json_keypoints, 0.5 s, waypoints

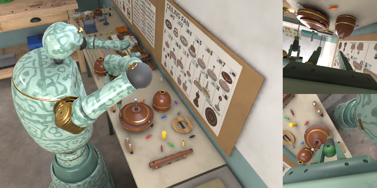R 308 -30 230, 2 -2 -100, -95 32 -3, 31. L 499 178 184, 10 -95 -30, 99 10 0, 55. Base. Camera 104 -901 1103, 25 67 -70, 93 -36 -1
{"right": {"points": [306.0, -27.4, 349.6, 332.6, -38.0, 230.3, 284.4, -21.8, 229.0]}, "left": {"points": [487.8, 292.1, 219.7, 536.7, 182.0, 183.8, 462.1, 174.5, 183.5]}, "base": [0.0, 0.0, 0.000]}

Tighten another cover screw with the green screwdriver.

{"right": {"points": [307.5, -29.2, 345.1, 312.4, -54.9, 226.2, 305.2, -14.1, 224.3]}, "left": {"points": [488.4, 291.9, 219.5, 537.2, 181.8, 183.6, 462.7, 174.3, 183.3]}, "base": [0.0, 0.1, 0.000]}
